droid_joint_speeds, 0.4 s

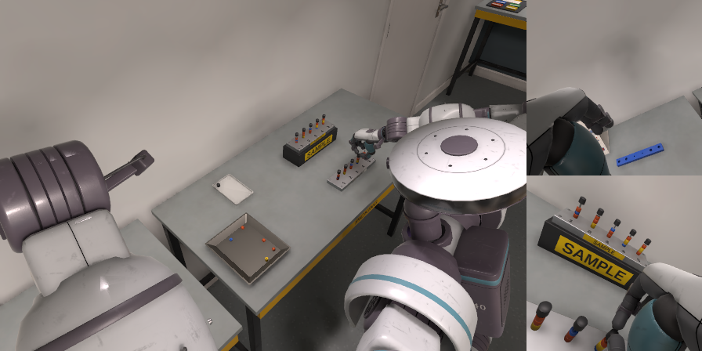R joints 103 113 -104 126 40 -40 61, 448 -626 66, 9 -4 -100, 93 -36 9, 0, tips 24 42 133, 27 71 135, 9 55 82. L joints 36 114 28 98 111 -89 18, 502 515 675, 0 0 -100, -100 0 0, 119, tips 21 14 152, 30 -130 154, 6 -130 154. Torso joints 480. Base. Camera 100 610 1130, 41 -59 -70, -83 -56 -2

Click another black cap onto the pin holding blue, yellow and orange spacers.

[0.00, 0.00, 0.00, 0.00, 0.00, 0.00, 0.00, 0.98, -0.002, -0.011, 0.004, 0.000, 0.012, 0.005, 0.000, 0.000, -0.003, 0.00, 0.00, 0.00, 0.00, 0.00, 0.00, 0.00, 0.00, 0.000, 0.000, 0.000, 0.000, 0.000, 0.000, 0.000, 0.000, 0.000, 0.000, 0.000, 0.000, 0.000]
